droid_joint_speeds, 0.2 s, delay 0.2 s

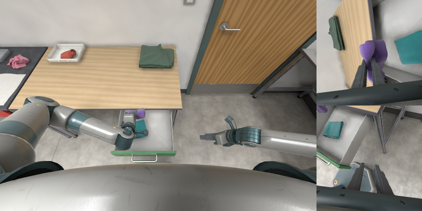R joints 27 72 -84 127 28 -33 58, 342 -274 861, 26 41 -87, 33 -89 -32, 30. L joints 51 34 -117 125 -16 -94 23, 475 143 897, 79 1 -62, -62 -1 -79, 13. Torso joints 901. Base. Head 0 60. Camera 121 -3 1610, 50 0 -87, 0 -100 0

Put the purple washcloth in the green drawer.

[0.00, -0.01, 0.01, 0.02, -0.01, -0.03, 0.02, 0.76, 0.00, 0.02, 0.00, 0.00, -0.01, 0.02, 0.01, 0.95, 0.000, 0.000, 0.000, 0.00, 0.00, 0.00]
